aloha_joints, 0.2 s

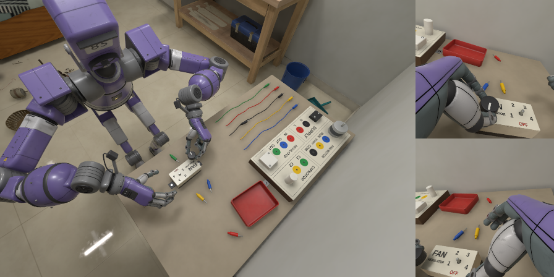R joints 111 58 -63 116 -105 50 -105, 567 -79 108, 0 72 -69, 100 0 0, 84, tips 15 -3 124, 21 96 125, 4 96 125, -12 97 122. L joints 98 55 -55 133 45 -68 108, 536 71 84, 22 -69 -69, -95 -31 1, 12, tips 16 -28 124, 15 -67 125, 6 -45 63, -10 -43 56. Torso joints 251. Base. Camera 784 -109 752, -34 35 -87, 66 75 4
[1.713, 0.963, -0.957, 2.320, 0.787, -1.187, 1.880, 0.13, 0.016, -0.028, 0.124, 0.015, -0.067, 0.125, 0.006, -0.045, 0.063, -0.010, -0.043, 0.056, 1.931, 1.011, -1.107, 2.022, -1.840, 0.869, -1.830, 0.87, 0.015, -0.003, 0.124, 0.021, 0.096, 0.125, 0.004, 0.096, 0.125, -0.012, 0.097, 0.122, 0.251, 0.000, 0.000, 0.000]

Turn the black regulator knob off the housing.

[1.653, 1.202, -0.922, 2.269, 1.073, -0.879, 1.561, 0.00, 0.017, -0.049, 0.117, 0.019, -0.045, 0.118, 0.006, -0.044, 0.063, -0.010, -0.043, 0.056, 1.920, 0.904, -1.146, 2.046, -2.004, 0.899, -1.682, 0.87, 0.015, -0.002, 0.124, 0.021, 0.096, 0.125, 0.004, 0.097, 0.125, -0.012, 0.097, 0.122, 0.253, 0.000, 0.000, 0.000]
